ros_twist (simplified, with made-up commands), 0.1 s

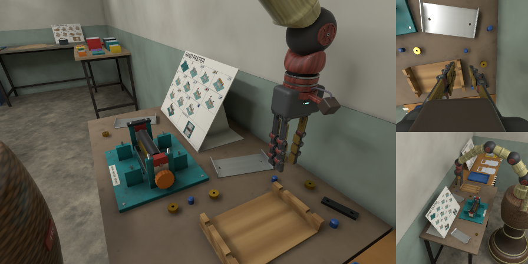R 733 -47 111, 0 0 -100, 100 -2 0, 36. Base. Camera 388 -384 433, 30 82 -49, 93 -36 -3

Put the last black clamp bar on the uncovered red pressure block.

twist: {linear: {x: 0.148, y: -0.169, z: -0.054}, angular: {x: 0.03, y: 0.01, z: 0.69}}
gripper: {position: 0.036}
cmd_vel: {linear: {x: 0.000, y: 0.000}, angular: {z: 0.00}}
